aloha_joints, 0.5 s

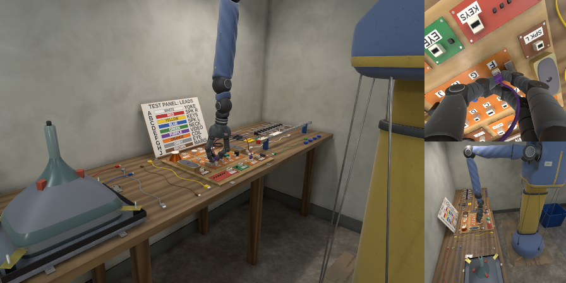R joints 22 95 -99 107 -10 -20 115, 172 -767 774, 5 -13 -99, 91 -40 10, 0, tips 0 -8 174, 15 20 179, -15 1 174. Torso joints 922. Base. Camera 960 194 1232, -59 -75 -29, -78 62 0
[0.384, 1.666, -1.733, 1.873, -0.174, -0.348, 2.011, 0.00, 0.000, -0.008, 0.174, 0.015, 0.020, 0.179, -0.015, 0.001, 0.174, 0.922, 0.000, 0.000, 0.000]

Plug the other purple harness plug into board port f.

[0.377, 1.644, -1.739, 1.850, -0.159, -0.344, 2.011, 0.00, 0.000, 0.012, 0.162, 0.015, -0.005, 0.168, -0.015, -0.010, 0.169, 0.921, 0.000, 0.000, 0.000]
